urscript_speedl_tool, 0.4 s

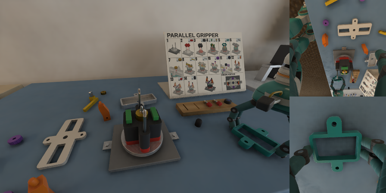R 295 228 188, 0 100 0, -41 0 91, 79, tips 0 -51 146, 12 45 147, -12 45 147. L -288 26 102, 30 95 5, -9 -3 100, 126, tips 0 75 145, 12 -74 147, -12 -74 147. Base. Head -9 30. Camera 251, 0 51 86, 100 0 0

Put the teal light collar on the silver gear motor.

speedl(in_tool([0.000, 0.000, -0.060, 0.00, 0.00, 0.00]), a=5) # right
rq_move(125) # right
set_thumb([0.000, 0.000, 0.000]) # right
set_index([0.000, 0.000, 0.000]) # right
set_middle([0.000, 0.000, 0.000]) # right
speedl(in_tool([0.000, 0.000, 0.000, 0.00, 0.00, 0.00]), a=5) # left
rq_move(0) # left
set_thumb([0.000, 0.000, 0.000]) # left
set_index([0.000, 0.000, 0.000]) # left
set_middle([0.000, 0.000, 0.000]) # left
set_base([0.000, 0.000, 0.000])
set_head([0.00, 0.00])
